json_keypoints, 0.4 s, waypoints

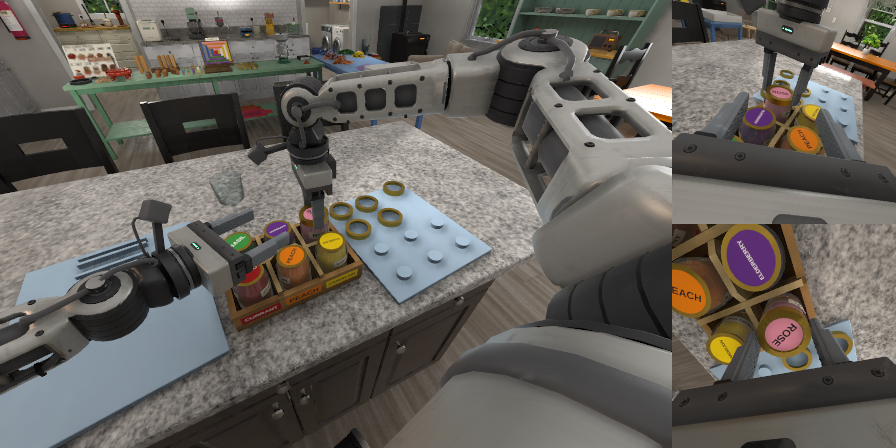R 465 -243 98, -1 0 -100, 96 -26 -1, 59. L 434 -130 139, 26 -96 -14, -96 -26 0, 81. Base. Head -35 42. Camera 109 -49 425, 61 -43 -67, -58 -82 0
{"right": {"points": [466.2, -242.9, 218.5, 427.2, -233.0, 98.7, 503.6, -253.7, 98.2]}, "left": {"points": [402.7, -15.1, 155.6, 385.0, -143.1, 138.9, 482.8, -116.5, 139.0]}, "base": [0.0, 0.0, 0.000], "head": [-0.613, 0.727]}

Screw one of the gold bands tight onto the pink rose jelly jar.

{"right": {"points": [464.5, -242.9, 273.0, 432.1, -243.0, 152.9, 497.7, -243.2, 153.1]}, "left": {"points": [402.2, -14.6, 156.0, 384.4, -142.6, 139.2, 482.3, -116.1, 139.4]}, "base": [-0.1, 0.0, 0.001]}
